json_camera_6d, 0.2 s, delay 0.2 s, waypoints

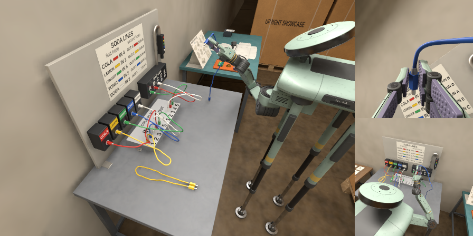R 188 -434 1074, -82 -50 -29, -22 -21 95, 15. Base. Camera 915, -1 -75 -66
{"arm": {"position": [0.188, -0.434, 1.074], "rotation": [0.535, -0.843, -0.063, -0.217, -0.209, 0.954], "gripper": 0.015}, "base": [0.000, 0.000, 0.000]}

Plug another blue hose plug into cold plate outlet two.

{"arm": {"position": [0.162, -0.407, 1.084], "rotation": [0.436, -0.889, -0.142, -0.151, -0.228, 0.962], "gripper": 0.000}, "base": [0.000, 0.000, 0.000]}
